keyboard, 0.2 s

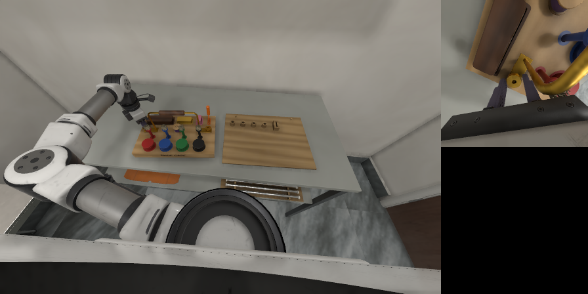R -364 533 481, 1 100 0, 66 0 -75, 34. Base. Head 4 56. Camera 599, 0 83 56, 100 0 0

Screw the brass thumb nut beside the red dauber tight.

> e6 x10
